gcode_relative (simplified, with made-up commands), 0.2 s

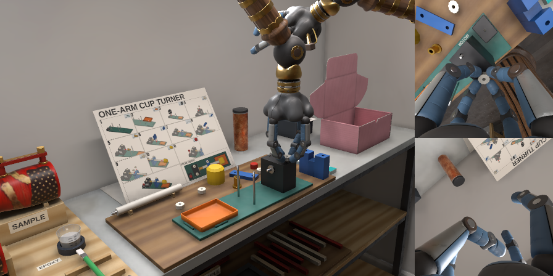R 679 -243 390, 79 21 -58, 56 15 82, 18, tips 0 34 122, 71 16 184, 0 72 179, -77 0 179. L 477 -85 129, 0 1 -100, -1 -100 -1, 23, tips 0 21 179, 20 1 178, 0 -21 179, -22 0 179. Base. Camera -144 686 515, 74 -59 -32, -63 -77 -5

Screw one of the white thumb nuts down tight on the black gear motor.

T1 G91 G1 X0.5 Y0.2 Z-0.2 A0.0 B0.0 C0.0 S17.7
T2 G91 G1 X0.1 Y0.1 Z-0.3 A-0.1 B-0.1 C21.0 S25.9
T2 M100 (thumb) 0.0 1.7 0.0
T2 M100 (index) 2.3 0.0 0.1
T2 M100 (middle) 0.3 -2.1 0.0
T2 M100 (ring) -2.3 0.4 0.3
